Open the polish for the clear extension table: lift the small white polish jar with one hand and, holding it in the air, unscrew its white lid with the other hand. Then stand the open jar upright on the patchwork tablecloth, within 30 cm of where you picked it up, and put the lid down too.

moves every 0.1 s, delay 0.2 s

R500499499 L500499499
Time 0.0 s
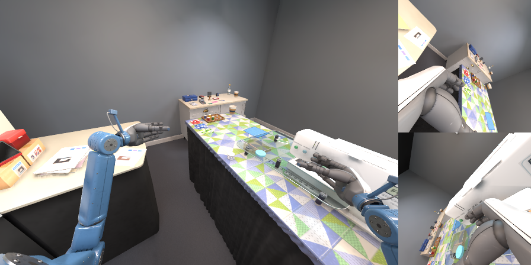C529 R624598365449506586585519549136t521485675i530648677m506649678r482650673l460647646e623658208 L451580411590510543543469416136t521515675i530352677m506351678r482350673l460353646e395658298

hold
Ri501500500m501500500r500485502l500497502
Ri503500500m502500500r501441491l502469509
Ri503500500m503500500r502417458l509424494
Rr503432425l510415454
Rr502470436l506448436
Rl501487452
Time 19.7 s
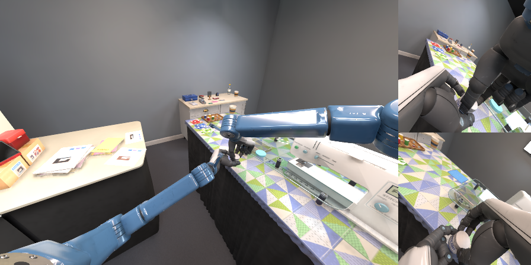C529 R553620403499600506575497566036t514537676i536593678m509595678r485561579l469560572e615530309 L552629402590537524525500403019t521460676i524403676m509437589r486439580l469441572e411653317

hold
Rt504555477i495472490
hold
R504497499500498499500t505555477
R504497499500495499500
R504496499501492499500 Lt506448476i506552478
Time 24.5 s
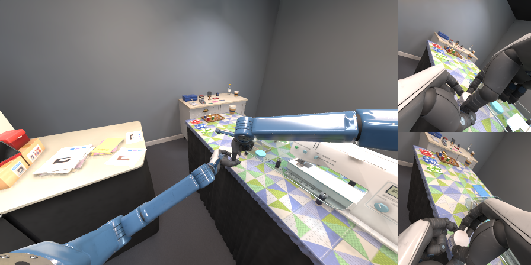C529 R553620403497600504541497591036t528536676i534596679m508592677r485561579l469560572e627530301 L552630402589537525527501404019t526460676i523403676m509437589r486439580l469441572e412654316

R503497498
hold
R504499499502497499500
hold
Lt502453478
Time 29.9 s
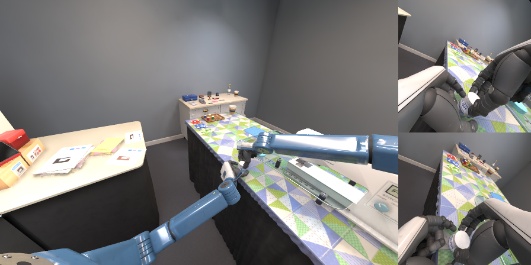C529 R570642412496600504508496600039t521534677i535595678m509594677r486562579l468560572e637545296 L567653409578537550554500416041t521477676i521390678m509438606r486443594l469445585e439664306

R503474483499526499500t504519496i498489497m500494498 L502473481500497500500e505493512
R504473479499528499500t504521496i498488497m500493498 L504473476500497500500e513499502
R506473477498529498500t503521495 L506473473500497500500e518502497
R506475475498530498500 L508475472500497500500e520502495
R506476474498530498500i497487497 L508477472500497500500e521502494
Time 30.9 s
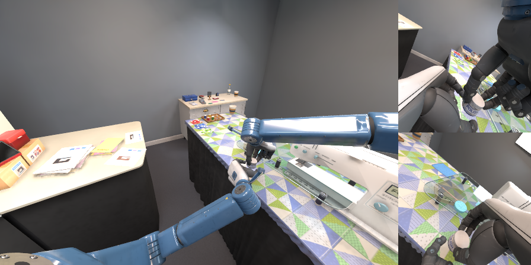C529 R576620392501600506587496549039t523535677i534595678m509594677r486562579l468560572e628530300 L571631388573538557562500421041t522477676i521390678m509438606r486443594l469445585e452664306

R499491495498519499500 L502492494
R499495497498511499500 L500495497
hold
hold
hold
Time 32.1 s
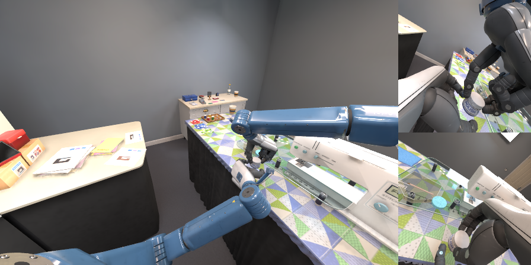C529 R577616389503600502598496518039t523535677i534595678m509594677r486562579l468560572e622530304 L572627385571538560564500423041t522477676i521390678m509438606r486443594l469445585e456663305

hold
L501498502501499499500t500499500i500501500
L504497504i500502500
L504497504t500496500i500503500m500500499r500500499
L503498502t500499500i500501500m499500500r499500500
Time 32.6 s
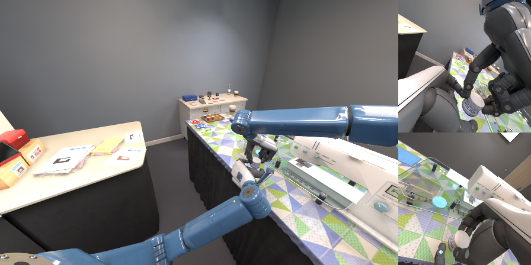C529 R577616389503600502598496518039t522535677i534595678m509595677r486562579l468560572e622530304 L573626386571537561565500424039t522476676i521391678m509438606r486443594l469445585e457663305

hold
hold
Lt500498500i500502500
Lt500495500i500505500m501500500r501500500
hold
Lt500495500i500505500
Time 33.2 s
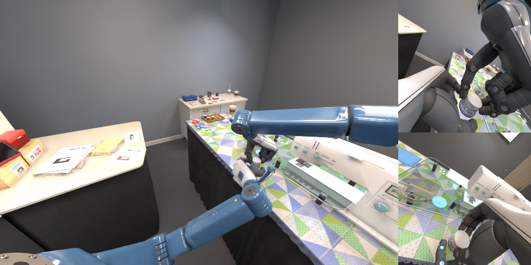C529 R577616389503600502598496518039t522535677i534595678m509595677r486562579l468560572e622530304 L574626387571537560565500424033t522472676i522395678m509439605r486443594l469445585e458663305

Lt500496500i500505500
Lt500496500i500505500
Lt500501500i500501500
Lt500494499i500506499m500500498r500500498l501500499
Lt500487497i501513497m500501495r500500496l501499496
Lt501483496i502517496r500500496
Lm500500495r500500496l501499496
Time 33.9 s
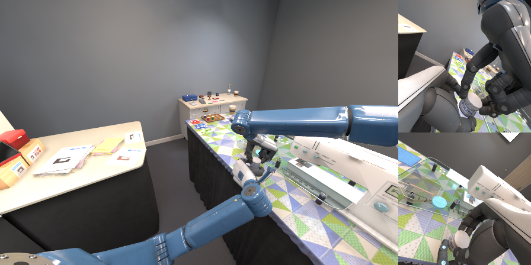C529 R577616389503600502598496518039t522535677i534595678m509595677r486562579l468560572e622530304 L574626387571537560565500424027t522468676i521399678m509439604r486443593l470445584e457663305

Lt501483497i502517497m500500495r500500496l501499496
L499498499i502517496m500500495r500500496
Lm500500496r499499496l500499497
Lm500500496r499499496l500499497
Lt502477495i503522495m500499496r500499496l500499497
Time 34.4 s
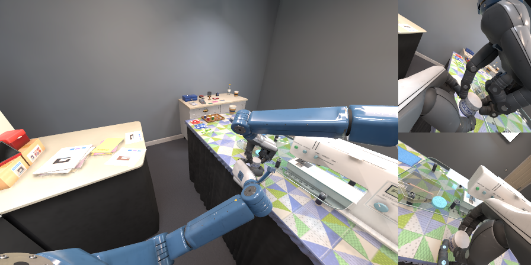C529 R577616389503600502598496518039t522535677i534595678m509595678r486562579l468560572e622530304 L574626387571537560565500424025t522467676i522400678m509439596r486443586l470443578e458663305

Lt504460487i506539487m500498498r500498498
Lt506445477i509553476m500498498r500498498
Lt506445477i508554476l500499499
Lt506444477i508555475m500499498r499498498l500499498
hold
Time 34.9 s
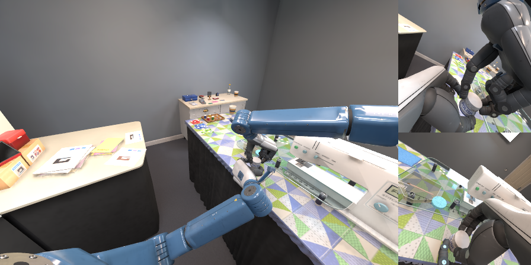C529 R577616389503600502598496518039t521535677i534595678m509595678r486562579l468560572e622530304 L574626386571537560565500424025t521465676i521401678m509437591r486441581l469441574e458663305

hold
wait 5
R499498499500498500500t505535490i497480494m499486495r500499502l501499501
R499498499500495500500t507553479i496471490m499477491
R499498499501493500500t507557475i495469488m499475489r500500501l501500501
R500498498501493500500t507558475i495467488m499474489r500500499
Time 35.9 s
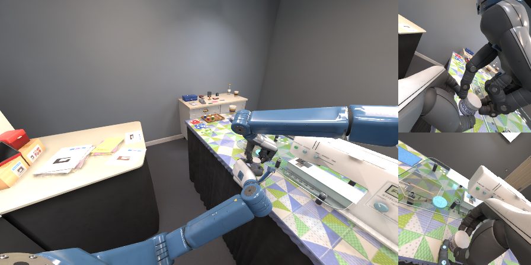C529 R577616389503600502598496520038t522536677i534595678m509594677r486561580l469559572e623530304 L574626386571537560565500424025t521464676i521400677m509436590r485439580l469441572e458663305

R500498498500493500500l500501499
R500498499500492500500m499475489
R499498499500492500500t505558474
R499497499501493500500 Lt503446476r500499499
R498496499500493500500
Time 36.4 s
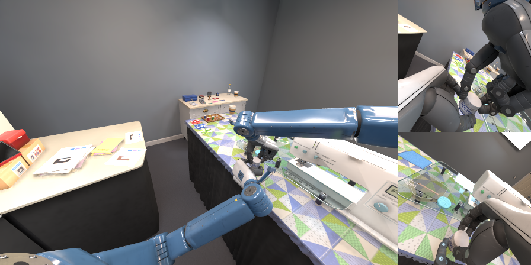C529 R577616389503600502594496533036t524536677i536594678m509593677r486561580l468560572e626529301 L574626387570537561565500424023t523463676i520401677m509436590r485439580l469441572e458663305

R498496499500493500500
R498495499500492500500 Lt503449478i511558475
R499495498500492500500e505497495
R499495498500492500500e505497495
R498495498500493501500e505498495
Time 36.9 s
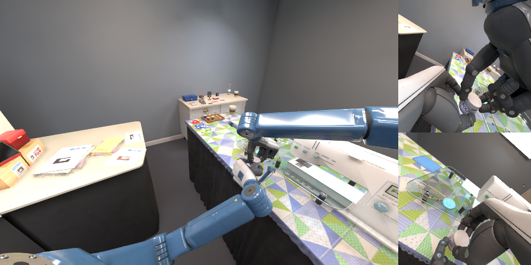C529 R577615389503600503589496545036t526536677i536595678m509592677r486561580l468560572e629528299 L574626386570537561565500424022t524461676i520399677m509436590r486439579l469441572e458663305

R498495499500495501500t500558474i493466487m499477490
Lt500449478i511558474
hold
Rt498557474
R498496498
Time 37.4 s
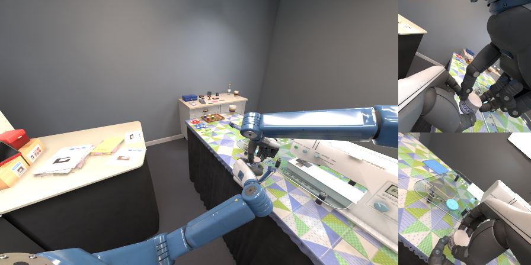C529 R577615389503600503586496552036t528536677i534596678m508592677r486561580l468560572e630527297 L574625386570537561566500425022t524462676i520400677m509436590r486439579l469441572e458663305

R497497497500498500500
R496497496500496500500
R496497497500494501500t497557475
R497497497500494501500 Lt499449478
hold
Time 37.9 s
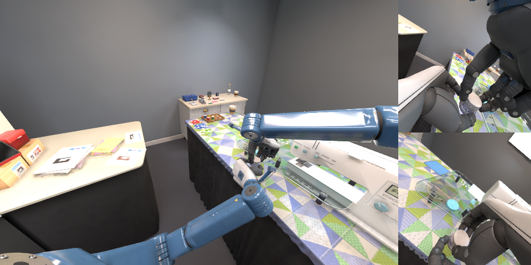C529 R576615389503600503583496555036t528537677i534596678m508592677r486561580l468560572e631527296 L574625386570537561566500425022t524462676i520400677m509436590r486439579l469441572e458663305

R497497498t495557475
hold
hold
Rt494557474
Lt498449477i510557475
R497496498500497500500
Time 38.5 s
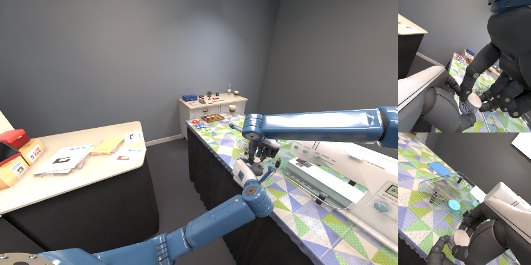C529 R576615389503600504583496556036t527537677i534596678m508592677r486561580l468560572e632527296 L574625386570537562566500425022t524462676i521400677m509436590r486439579l469441572e458663305

R497496498500493500500t494557475
R498496498499491501500
R498496498499492501500
Rt493556475
hold
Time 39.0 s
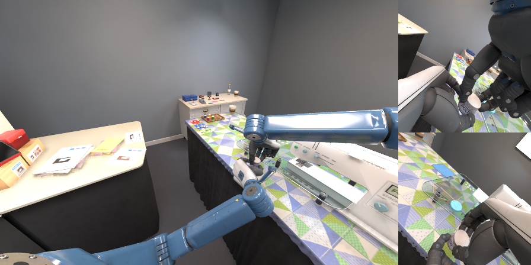C529 R576615389502600503578496562036t526537677i533596678m508592678r486561580l468560572e634528295 L574625386570536562566500425022t522462676i523401677m509436590r486439579l469441572e459663305

hold
R498496499500484500500
R499496499500473500500t492556474e523503480
R500496499500477500500e519501483
Re509500491 Lt500447477i508555477
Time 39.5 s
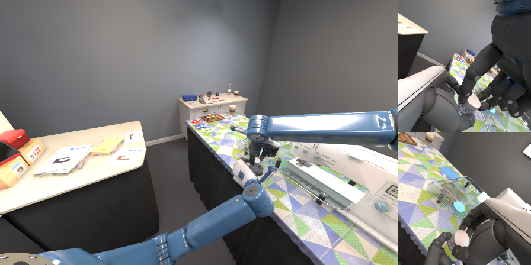C529 R576615389502600503567496574036t527536677i533596678m507592677r486561580l468560572e638528291 L574625387569536562567500426023t522463676i522401676m509436590r486439579l469441572e459663305

R498496499501495501500t489557474m501478490
L498502500
hold
hold
R498496499500484500500
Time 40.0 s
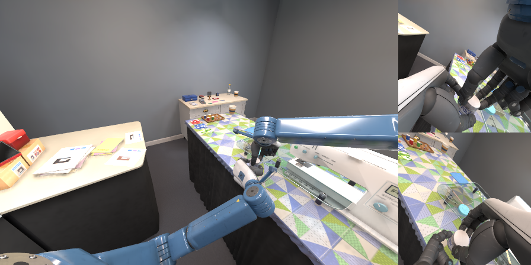C529 R576616389501600504561496579036t527536677i533596678m508592677r486561580l468560572e640528289 L574626387569536563568500426023t523463676i522401676m509436590r486439579l469441572e459663305

R498497499500473500500
R499497498501477500500
Rt488557474m500478490e508502491
Ri496467488
Rt507552478m499469486
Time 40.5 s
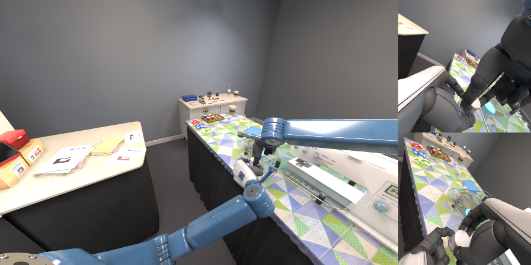C529 R575616389500600505540496591034t505540674i535592678m510598680r486561580l468560572e644529284 L574625386570536562566500425022t518462676i523401677m509436590r486439579l469441572e459663305

Rt514550480i495472489m498468486
Rt517550481
R502496498499498500500t519548482i494475491m496471488 Lt504450479i507552479m500500499
R502499500498491500500t519542485i494478492m498474489r499501499 Lt504457483i506546483
R503502501499484499500t518537489i495481494m498478491 Lt503464487i505540487m500499499r500499499l500500499
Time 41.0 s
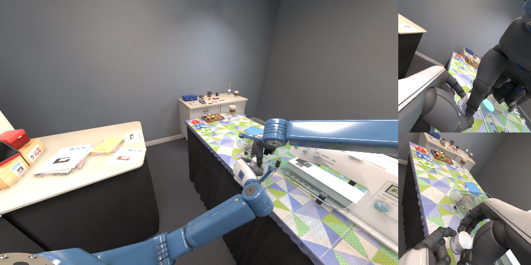C529 R576616389500600505537495593033t504540674i536590677m510598679r486561580l468560572e646530283 L574625386571537560565500424022t517462676i523401677m509436589r486439579l469441572e458663305

R502501501499480499500t517531492i495484495m498481493 Lt503471491i505534491
R501499500500479500500t515528493i496485495m498485494r500500499e511505488 Lt503474493i504529493
R500499499500480501500t511527493i496486495 Lt502477494i501526493r499500500
R499499499500483501500t508526494i497485496m500488496 Lt502479494i501524493l501500501
R499499500500490501500t505525494i497485496m500490496 Lt503479495i502523494m500501500
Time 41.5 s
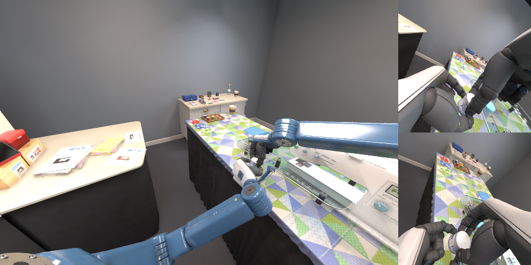C529 R576617390499600504503496600038t518535677i534593678m509594678r485561579l468560572e651532277 L574626387571537561565500424024t517464676i523401678m509435588r485438579l468441571e457663305

R499499500500496500500t504525494i497486496m500491497 Lt503480495i502522494
Rt503525494 L499499499t503481496
Rt503524494m500492497 Li502521495
R499498499500499500500 L499498499500501500500t503481496i502520495
R499498499500494500500 L498498499500505500500
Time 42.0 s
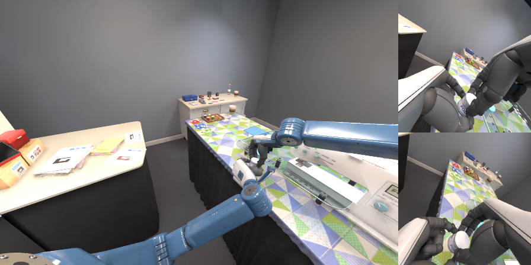C529 R576617390499600504497496600038t519534677i534593678m509594678r485561579l468560572e652533276 L574626387571537561565500424024t518464676i522401678m509436588r485438579l469441572e458663305

R498498499501488500500t504523495 L497499501500510500500e479497511
R498499499500482501500 L496499503500515500500m500500501
R498498500500478501500e505505495 L495499504500519500500
R498498499500476501500 L495498504500520500500
R498497499501475501500 L494498504500521500500e454484526
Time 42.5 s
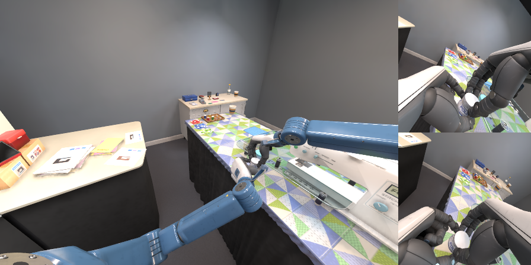C529 R576617390498600503474497596038t523534677i534594678m509593677r485561579l468560572e654534273 L574626387581537546550500413024t520465676i522401678m509436589r485438579l469441572e446662310

R498498498501475501500 L495498504500522500500e453479529
R498498499501475501500 L496498505500522500500t503481495i502519495e454475530
R499497499500476501500 L497499505500521500500e458472530
R499497499500476501500 L497499505500521500500
R498498498500475501500 L497499505500521500500
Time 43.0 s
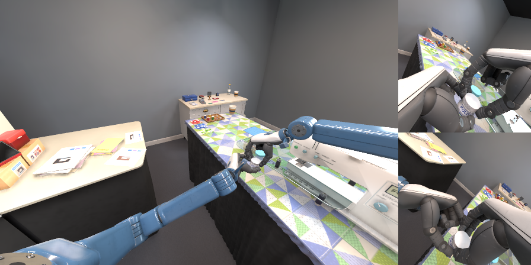C529 R577617389497600502432496573038t522534677i534594678m509593677r485561579l468560572e656543273 L574626388592537512512501401025t521465676i522402678m509436589r485438579l469441572e424652323

R498498498500475501500 L497499505499521500500
R498498499499476500500 L497499504499521500500
R498498499499476500500e485515521 L498498505500521500500
R498498499500476500500 L499498505500519500500
R499497499500476500500 L499498505500518500500
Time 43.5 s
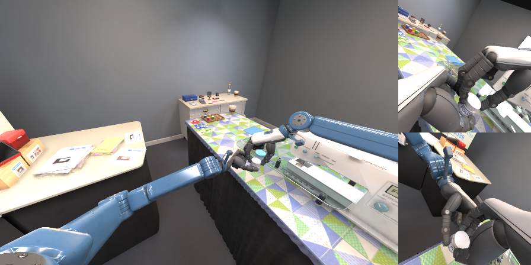C529 R576617389496600501409496541038t521534677i534594678m509593677r485561579l468560572e653553280 L574626388591537481480500402025t521466676i522403678m509436589r485438579l469441572e408632339

R500498498499476500500 L499499503500515501500
R499497499499475500500e475506528 L499498503500513501500e495439532
R500498499499475499500 L499499501500510501500
R500498499500476499500 L498498504501508501500e503450523
R500499498499476499500 L499500503501507501500e506465516
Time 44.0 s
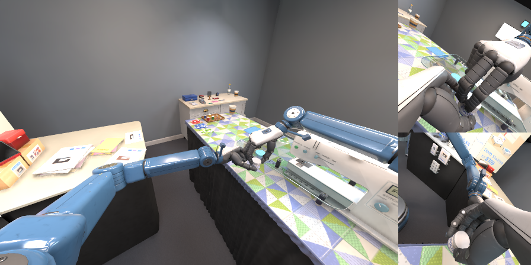C529 R576616389495600499400495498038t522534677i534594678m509593678r485561579l468560572e644558290 L574626388583536459456500410025t521466676i522403678m509436589r485438579l469441572e403605354

R501498498499476498500 L499498504501506501500
R500498498499476498500 L500499502500507501500t502479495i501517496
R500498498499476498500 L500499502500510501500
R500498498499476498500e465497526 L501500503500514501500
R501498498499476498500 L501500504500517500500
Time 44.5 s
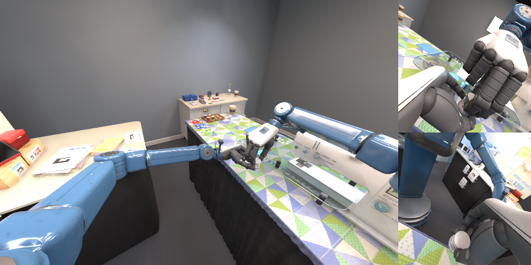C529 R576616388496600498412495452039t520534677i534594678m509593677r485561579l468560572e632559301 L574626389575537446441500419025t522466676i522403678m509436589r485438579l469441572e406601356

R501496498499476498500 L502499504500519500500
R501495498500476498500i498487496m500493498 L503498504500519500500e543511503
R501496498500479498500 L504497502500517499500e542502505
R501496498499484498500 L503497500500514500500e536499505
R500492498499491498500 L501498499500508500500
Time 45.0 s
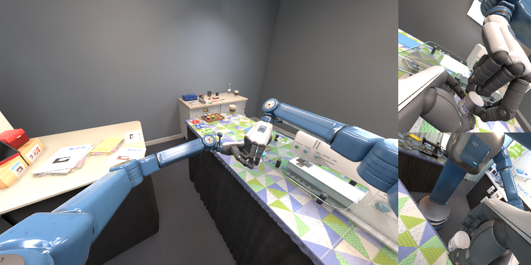C529 R577615388498600497439496421039t520534677i534594678m509594678r485561579l468560572e619557310 L574627389555537425419500441024t522465676i521402678m509436589r485438579l469441572e422611356

R500487498
R500489498
hold
Rt504524495
hold
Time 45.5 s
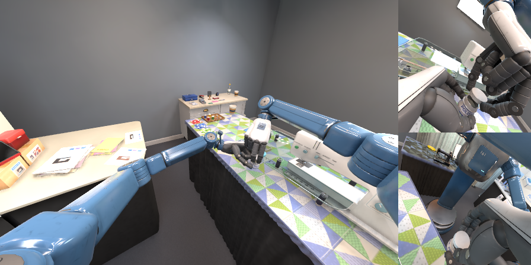C529 R577611388499600496443496418039t520534677i534594678m509594678r485561579l468560572e616554312 L574626390551537422417500445024t522465676i521402678m509436589r485438579l469441572e427610357

R500499498
hold
hold
L501498498
hold
hold
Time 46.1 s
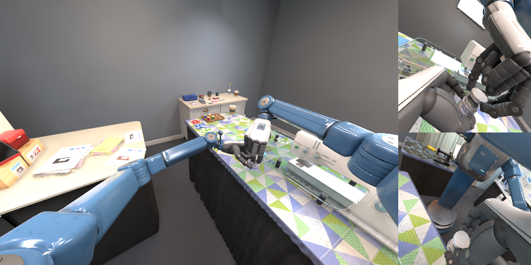C529 R577611388499600496443496418038t521534677i534594678m509594678r485561579l468560572e616554312 L574626389551537423417500445024t522465676i521402678m509436589r485438579l469441572e427610357

hold
R504499494500499500500e497497501 L497501502501494500500
R508500490500498500500e502496499 L493503505501487500500
R511505488500497500500e504495497 L488506508500480500500
R510513488500497500500e503501499 L488505509500476500500
R509517490500497500500 L489508508500477500500
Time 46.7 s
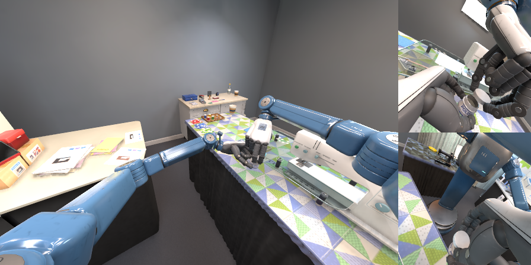C529 R579612385500600496445496417038t521534677i534594678m509594678r485561579l468560572e619552309 L573628392563538432427500432024t522465676i521402678m509436589r485438579l469441572e418611355

R505516494500498500500 L493506507500480499500
R504515496499498500500 L495507506500483500500
R503511497 L496505505500486500500
R502506497 L497502502500491500500t501481496i503518496e496473509
R501504497 L498501497500494500500
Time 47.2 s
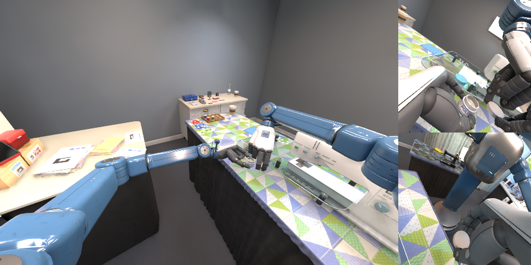C529 R582620383500600495448496415038t521534677i534594678m509594678r485561579l468560572e622555309 L570632398581537455452500412024t522465676i521402678m509436589r485438579l469441572e403598357

R501505497501499499500 L499501495500495501500e501505499
R501505497 L499502496500495501500e501515495
R500504497 L500502498500494500500e501519493
R501504497 L501502499500494499500
R501505497 L500502499500494499500
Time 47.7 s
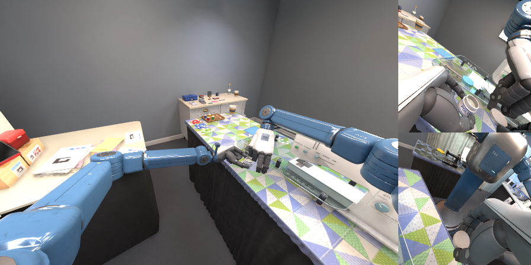C529 R583623382501600496449497414038t521534677i534594678m509594678r485561579l468560572e623556308 L569633399586538465462500407024t521465676i522402678m509436589r485438579l469441572e401601355

R502507498500499500500 L499504501500491500500e505538483
R501510498 L497506502500488500500e507545478
R501513497500499500500 L498508502500485500500e511547475
R501515497500499500500 L498510503500483500500e514546474
R501517497500498500500 L499511503500480499500e520549471
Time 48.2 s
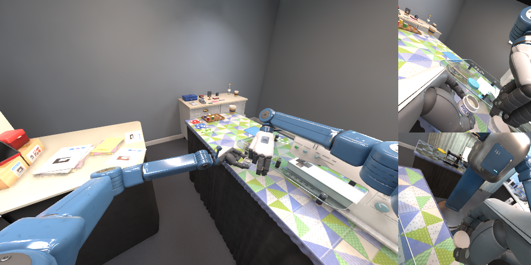C529 R584629382501600495450496413038t521534677i534594678m509594678r485561579l468560572e623559308 L568636402591538482480500402024t521465676i522402678m509436589r485438579l469441572e402621345

R501521497 L499514502500477499500e528556464
R501523497500498500500 L500515502501475499500e538558459
R502523497 L501516502501474499500e546555457
R501523497500499499500t504524494m500493498 L502517501500473499500e552549457
R501523498500499499500 L502517500500473500500e555541460
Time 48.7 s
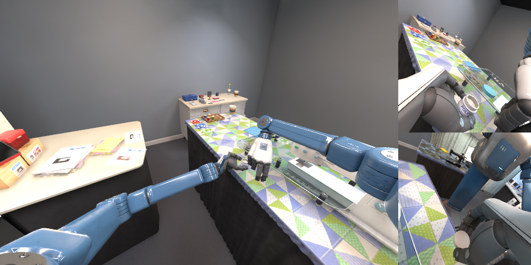C529 R584639381501600495453496412038t521534677i534594678m509594678r485561579l468560572e621565309 L567643406592538514515500401024t521465676i522402678m509436589r485438579l469441572e415647327

R500521499 L503515498500476500500e553531466
R499518498 L504514498500480500500e546521473
R499513498 L503514499500487500500e531512482
R500508499 L502514499501493500500e517506490
R499505499 L500512500e507503496
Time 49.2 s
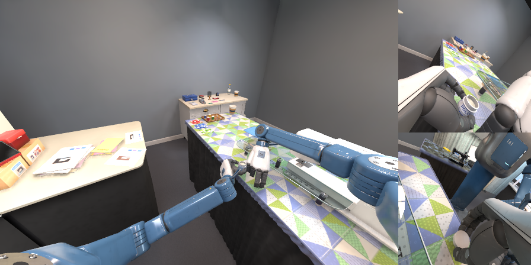C529 R584651381502600494453496412038t523535677i534595678m509594678r485561579l468560572e619570310 L566652409578538550554500416024t521465676i522402678m509436589r485438579l469441572e436661311

R499503499 L500507499e504501499
L500503499e502500501
L500501499
Rt501523494
hold
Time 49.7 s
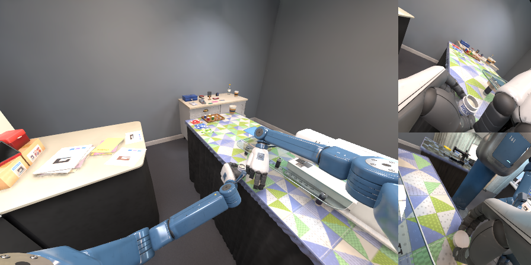C529 R585652382502600495453497412038t523535677i534595678m509594678r485561579l468560572e619571310 L567655409577537552556501417024t521465676i522402678m509436589r485438579l469441572e437662309

Rt500518496i498489497m500495498r500500501 Lt502486497i502514497
Rt500506499i499496499m500498499r500499500 Lt500495499i500505499
Rt500499500i500501500m500501500r500500499 Lt500501500i500499500l500500501
Rr500500499 L500499499l500500501
Rt500499500 Ll501500500
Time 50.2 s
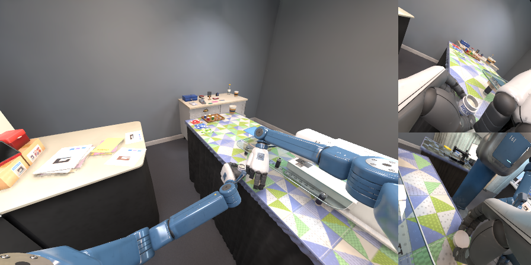C529 R584652382502600495453497412040t523535677i534596678m509595678r486561579l468560572e619571310 L567656409577537552556501417025t522465676i522401678m509436589r485438579l469441572e437662309

Rt500498500i499500500m500501500 Lt499501500i500499500l501500500
R500501498t500496500i500502500m500503500 Lt499503500i500497500
Rt499492500i500506499m500508499r500499502l501498503 Lt499508500i500493500m500501505r500502503l501502503
Rt498488500i500510499m500511499r500498505l500499505 Lt500513500i500491500m500501508r500502504l501502504
Rt498487500r500497510l501497508 Lt499513500m500500508r501503509l501503508
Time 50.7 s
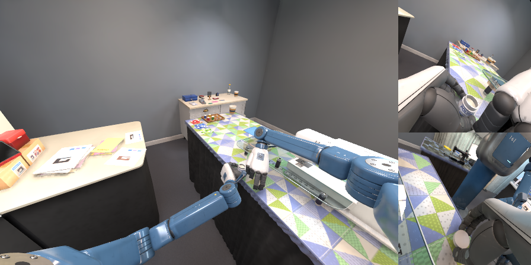C529 R584652382502600495453497412044t523533677i534599678m509598678r486561579l468560572e619571310 L567656409577537552556501417029t522467676i522397678m509436589r485438579l468441572e437662309

R500501499t498489500i500504500m500504500r500500506l501499505 Lt499510500m499500509r500501506l501501505
Rt498492500r500500503 Lt499506500m499501507r500499505
R500500499t498491500i500501500m500502500r500500503l501500502 L498498499t499504500i499499500m500501506r500500503l501500502
R500492499 L492495495t499504500i499498500r500500503l501500502
R499483498r500500503l500500502 L485491490t499500500i500498500l500500502
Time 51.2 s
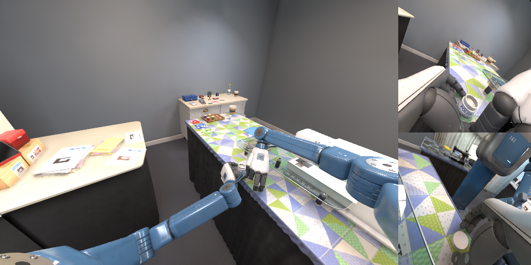C529 R584652382502600495453497412065t521522676i534608677m509608677r486559588l469557580e619571310 L566655409577537552556501417048t521483676i522389678m509438604r486441589l469444580e437662309

R497469497t500502501r500500503l500500502e499486502 L475485484t500497500r500501502l500500503e478501496
R494460496t501506501e499480502 L468478480t501496500e471499496
R491455495t501506500r500499502l501499502e499480502 L463474481t501497500r500501502e468497497
R490458494t501504500e498483502 L465474483r500501502l501501501e470496498
R490465494r500499501e497486502 L470476487r500501501e475496501
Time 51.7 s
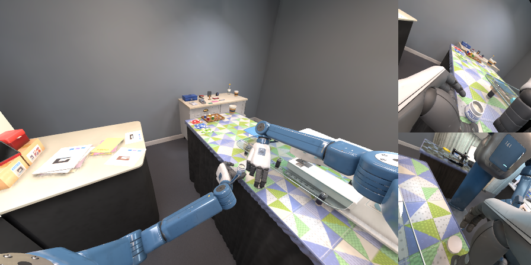C529 R582637380502600495453497412067t521521677i534609677m509610677r486558593l469556583e622562309 L553648401577537552556500417047t521481676i522387678m509438605r486442593l469444584e425663306

R491471495t500501500e496489502 L476479490l501500500e480495502
R494484496 L486487495
hold
R500500498
hold
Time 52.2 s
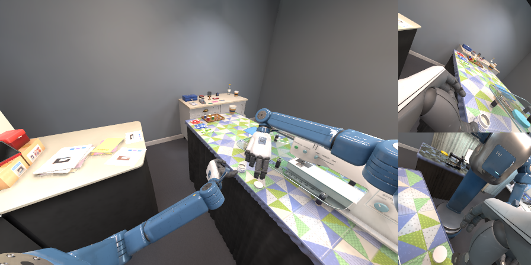C529 R579625379502600495454497412065t521523677i534609677m509610677r486557594l470556584e623557308 L543639398577537552556500417047t521481676i522387678m509438605r486443594l470444585e416661306

hold
hold
hold
hold
hold
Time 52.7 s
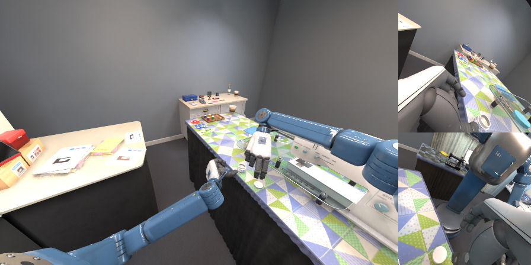C529 R579625379502600495453496412065t521523677i534609677m509610677r486557594l470556584e623557308 L543639398577537552556501417047t521481676i522387678m509438605r486443594l470444585e416661306

hold
hold
hold
hold
hold
